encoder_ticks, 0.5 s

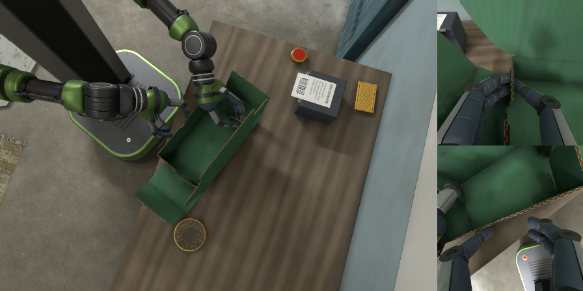R joints -27 -15 111 33 -45 112, 452 -4 54, 46 11 -88, -24 -94 -24, 59, tips 0 -38 145, 12 37 146, -12 38 146. L joints -7 -9 95 56 -42 48, 585 114 51, 84 1 -54, 1 -100 0, 0, tips 0 9 144, 12 -6 146, -12 -4 145. Torso joints 664. Base. Camera 710 -117 929, -14 15 -98, 78 63 -1
1745,1875,3315,2424,1533,3324,59,0,-38,145,12,37,146,-12,38,146,1968,1948,3134,2680,1575,2589,0,0,9,144,12,-6,146,-12,-4,145,664,0,0,2048

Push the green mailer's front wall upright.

1760,1903,3301,2429,1513,3318,60,0,-39,145,12,37,147,-12,37,146,1963,1936,3080,2839,1651,2375,0,0,-8,136,12,8,139,-12,15,135,663,0,0,2048
